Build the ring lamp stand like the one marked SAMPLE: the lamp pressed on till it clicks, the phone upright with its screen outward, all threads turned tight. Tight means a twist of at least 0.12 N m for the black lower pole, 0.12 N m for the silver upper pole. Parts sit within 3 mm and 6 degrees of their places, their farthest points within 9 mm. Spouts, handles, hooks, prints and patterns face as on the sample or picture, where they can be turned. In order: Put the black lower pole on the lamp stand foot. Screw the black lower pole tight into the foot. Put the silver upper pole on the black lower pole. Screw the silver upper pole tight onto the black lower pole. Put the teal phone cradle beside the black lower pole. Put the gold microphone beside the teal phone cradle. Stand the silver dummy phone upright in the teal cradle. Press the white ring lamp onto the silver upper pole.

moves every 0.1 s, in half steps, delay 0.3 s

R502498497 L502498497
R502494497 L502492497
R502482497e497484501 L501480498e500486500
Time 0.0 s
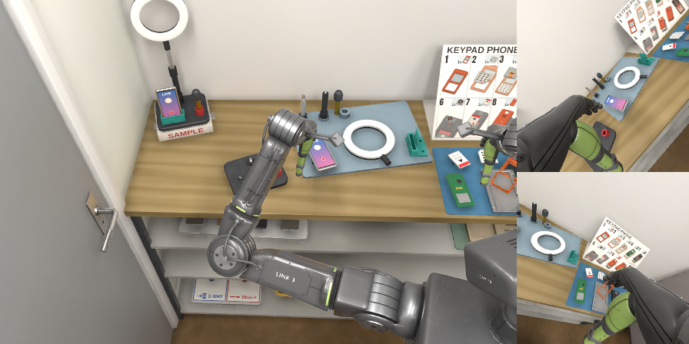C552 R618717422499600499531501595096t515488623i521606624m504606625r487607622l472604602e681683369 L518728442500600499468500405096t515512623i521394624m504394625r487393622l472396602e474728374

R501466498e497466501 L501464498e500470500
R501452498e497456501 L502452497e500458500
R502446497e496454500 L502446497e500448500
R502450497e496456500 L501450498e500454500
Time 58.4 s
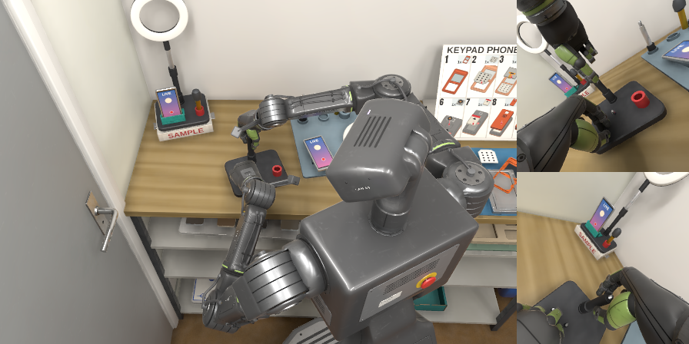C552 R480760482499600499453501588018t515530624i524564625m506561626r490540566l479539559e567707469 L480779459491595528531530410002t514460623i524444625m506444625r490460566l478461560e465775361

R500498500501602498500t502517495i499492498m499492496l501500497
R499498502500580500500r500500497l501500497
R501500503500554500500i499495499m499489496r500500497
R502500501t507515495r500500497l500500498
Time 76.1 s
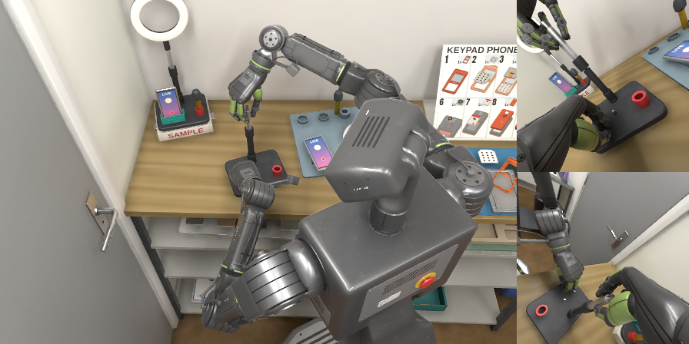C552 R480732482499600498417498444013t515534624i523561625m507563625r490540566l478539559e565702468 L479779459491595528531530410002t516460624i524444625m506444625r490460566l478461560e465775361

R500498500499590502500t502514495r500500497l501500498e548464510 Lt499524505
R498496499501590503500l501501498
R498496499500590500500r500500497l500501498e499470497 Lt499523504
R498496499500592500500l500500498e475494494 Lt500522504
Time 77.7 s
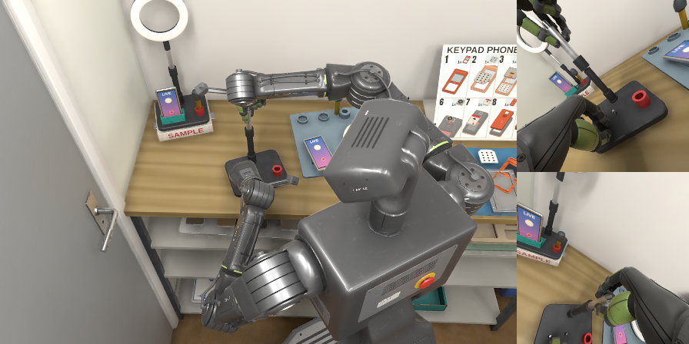C552 R480733482499600499505501600010t516535624i524559625m506561625r490540557l478540552e558689463 L479779459491595528531530410002t516461623i524444625m506444625r490460566l478461560e465775361

R503502499500390500500t500498500i500502500r500500502l501500501e575526527
R503502499499398502500t499498500i500502500r500500503l500500502 Lt499524504
R500500500499404502500t499498500m500501500
R500502500499408502500t500498500r500500502 Lt499523504
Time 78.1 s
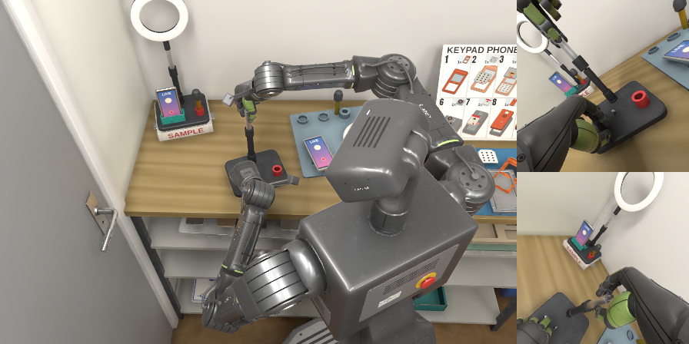C552 R481732482500600500434500575016t516532624i524562625m506564625r490540558l478540553e575693470 L479779459491595528531530410002t515461623i524444625m506444625r490460566l478461560e465775361

R500502500500410500500t500499500m500499500r500501506l501499505
R501502503500408500500t500503500i500497500m500495500l501499505 Lt500522504
R499500502500406500500
R499500502500410500500t500503501i500497501m499500500r500500501
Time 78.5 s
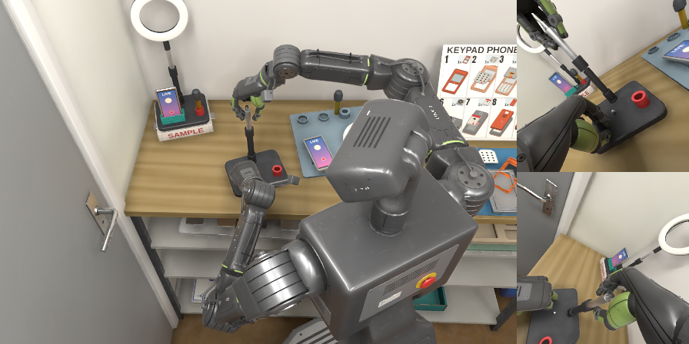C552 R481732482499600499401500515020t515530624i524564625m506565625r490540561l478540555e578700472 L479779459491595528531530410002t515461623i524444625m506444625r490460566l478461560e465775361

R500500500500424500500t500502501i500496501m500501500 Lt500521504
R500500500500452500500t500503500i500496500m500502500
R502500501502500501500t500503499i500498499m500496499 Lt500520504
R502500501502542501500t501509497i499496498m500492498r500500498l500500498e552498522
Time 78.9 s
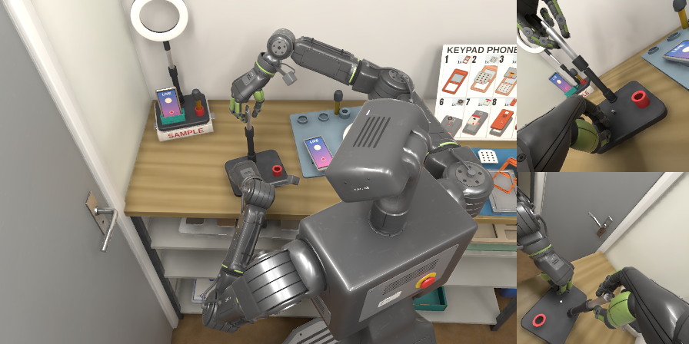C552 R481732482499600498413499452014t515533624i524561626m506562625r490540566l479539559e564702468 L479779459491596528531530410002t515461623i524444625m506444625r490460566l478461560e465775361

R503500502500572500500t501513496i499494498m500490497r500500497
R502498501500586500500l501500497e570480521 Lt500519504
R500498500500592500500t501513496i499494498m499491497r500500497l501501497
R500498500501590503500t501514495i498493497m499490496r500500497
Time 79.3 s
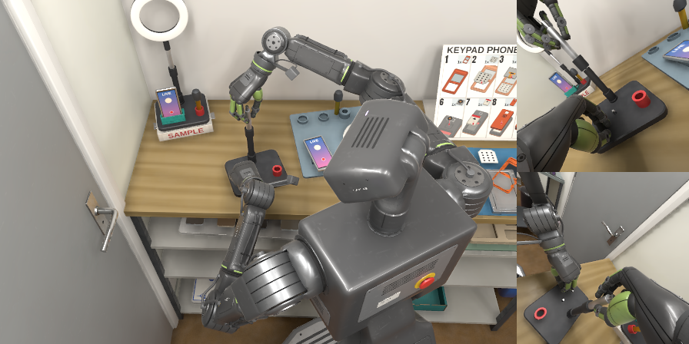C552 R481732482499600499409499458009t515535624i524558625m506561625r490540565l479539559e571702470 L479779459491596528531530410002t515461623i524444625m506444625r490460566l478461560e465775361

R500498500501590503500t501515494l500500498 Lt500519505
R500498500500592500500r500500497l500500498e491478496
R499498502500594500500l500500498 Lt500518504
R499496502500602500500 Lt500519504
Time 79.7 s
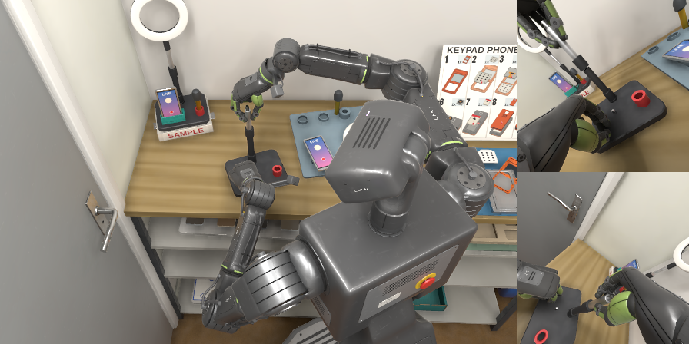C552 R481732482499600499403499523007t515537624i524557625m506560625r490540561l479540555e579695472 L479779459491596528531530410001t516460623i524444625m506444625r490460566l478461560e465775361

R499496502500608500500t501514495r500501498l500501498
R498496503500612500500 Lt500520504
R498496503500610500500e408476455
R501496503501592498500r499501499l500501499 Lt499521504
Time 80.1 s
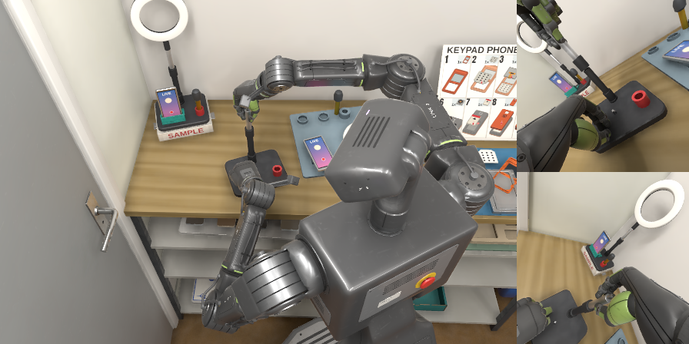C552 R480733482499600499442500582007t516537623i523558625m506561625r491540559l479540553e570691469 L479779459491596528531530410001t515459624i524444625m506444625r490460566l478461560e465775361

R501496503501568498500
R503496502500538500500 Lt499522503
Rt500515495r500501499
R503496502500502500500 Lt498522503
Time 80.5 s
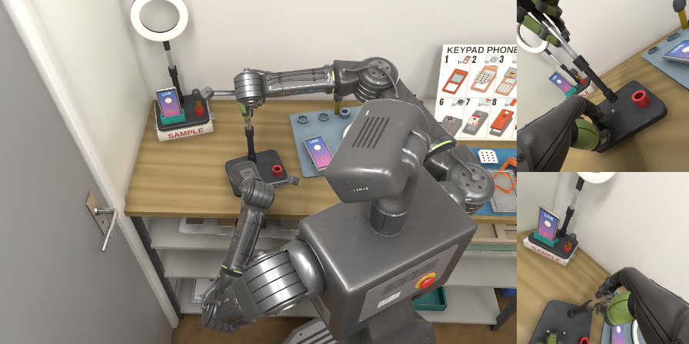C552 R480733482499600500511500599007t516537624i523558625m506560625r490541557l478541552e553688460 L479779459491595528531530410001t516459624i524444625m506444625r490460566l478461560e465775361

Lt498522504
hold
R503496499500496500500t500512496i499495499m500492497 Lt498522504
R502496501500478500500t500504499i500498500m500497499
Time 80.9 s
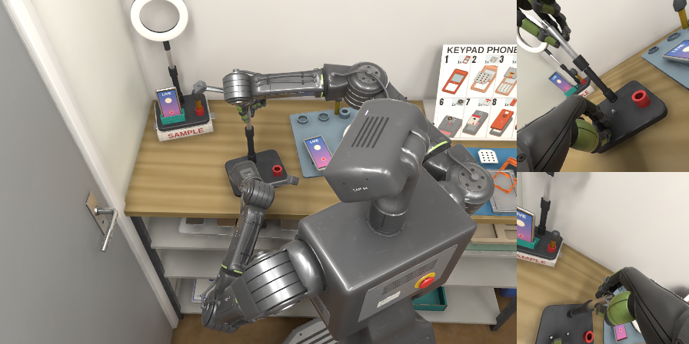C552 R480733482499600500522500597007t516536624i523557625m506560625r490542556l478542551e551689459 L479779459491596528531530410002t516460623i524444625m506444625r490460566l478461560e465775361

R503498502500454500500t500499500i500501500m500501500
R504498500499424502500t500497500i500503500m500503500e572498539 Lt498521504
R504500500499402502500t499495500i500505500m500505500
R504500500500390500500t499494500i500506500m500505500r500498503l501498502 Lt499520504
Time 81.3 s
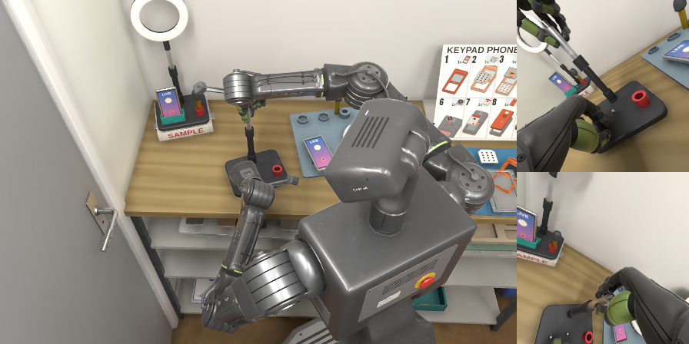C552 R479733482500600500512500599008t516536624i524558625m506560626r490542556l478542551e555689461 L479779459491596528531530410002t516460623i524444625m506444625r490460566l478461560e465775361

R503502499500386500500t499495500m500503500r500498506l500498506e584522533
R503500499500394500500r500500505
R502500501500402500500r500500503l500499503e545524515 Lt500519505
R499502502499406502500r500500502l501500502
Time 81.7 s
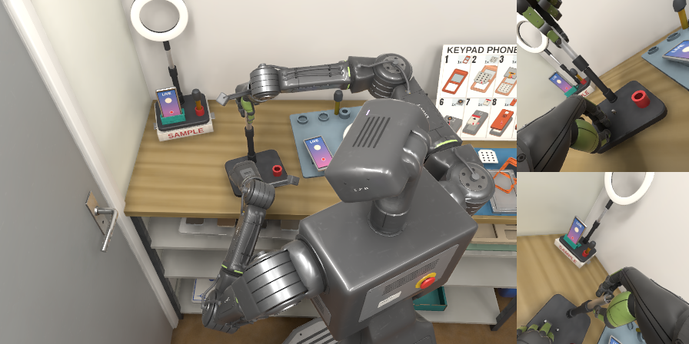C552 R480733482500600500444500583019t516530624i524563625m506565626r490541558l479540552e573691470 L479779459491595528531530410002t515460623i524444625m506444625r490460566l478461560e465775361

R499500502499408502500r500500502
R501502503500410500500t500505500i500496500m500494499r500499504l501500503
R500502504500410500500t500504500l500500502
R500502504500408500500t500504500i500496500m500495500
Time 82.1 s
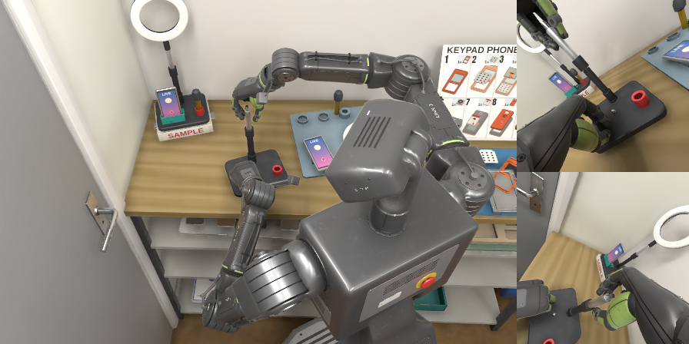C552 R481732482500600499403500525022t515528624i524565625m506566626r490541563l479539557e579698472 L480779459491595528531530410001t515459624i524444625m506444625r490460566l478461560e465775361

R499500502500414500500t500504500i500496500m500501500 Lt500521503
R500500500500430500500i500496500
R500500500500470500500t500503499i500499499m500498499r500501499 Lt500522503
R501500503502516501500t500509497i499496499m500492498r500500498l500500498e522498510
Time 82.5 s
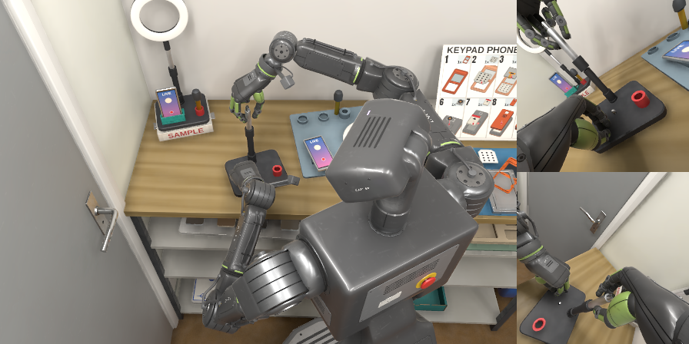C552 R481732483499600499409499460014t515532624i524561625m506561626r490540566l479539559e567702469 L480779459491595528531530410001t515459624i524444625m506444625r490460566l478461560e465775361

R502500504503556499500t501513495i499495498m500491497r500500497l501500497e565490525 Lt499522504
R502498501500580500500t500506498i499498500m500495499r500500497
R502498501499590502500t500507498i499497499m500494498r500500497l501501497 Lt499522504
R500498500501592503500t500509497i499496498r500500497e553466510
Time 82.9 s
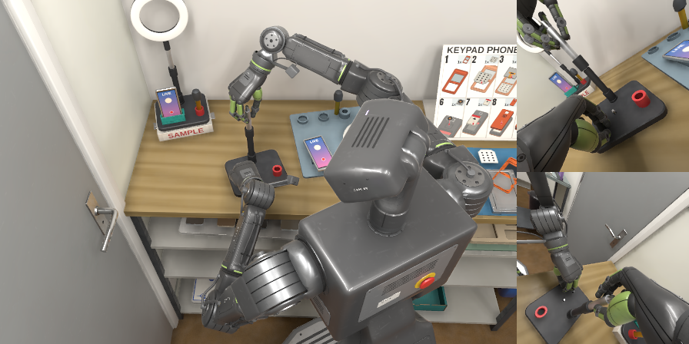C552 R481732482499600499413499451009t516535624i523558625m506560625r490540565l479539558e569701469 L479779459491596528531530410002t516460623i524444625m506444625r490460566l478461560e465775360

R500498500502590501500t501511497i499495498m500492497r500500497l500500498
R500498500500590500500t501513496i499494498m500491496r500500497l500500498
R499498502500590500500t501514495i499493498l500500498e485476493
R497498501500592500500t501514495m499490496r500501497l500501498e466492490
